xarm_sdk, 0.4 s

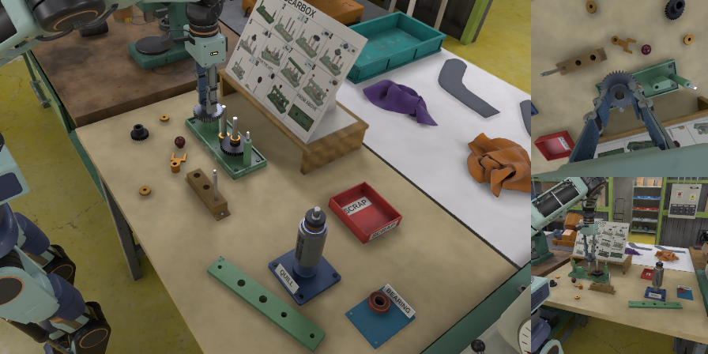R 541 -94 208, -1 0 -100, 15 99 0, 34. Base. Camera 65 -837 826, 48 52 -71, 76 -64 5
arm.set_servo_cartesian([541.5, -93.9, 207.5, -179.9, -0.5, 171.2])
arm.set_gripper_position(209)
base.move(0.0, 0.0, 0.0)

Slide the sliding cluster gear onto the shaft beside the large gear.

arm.set_servo_cartesian([606.1, -61.4, 212.8, -179.8, -0.1, 174.0])
arm.set_gripper_position(158)
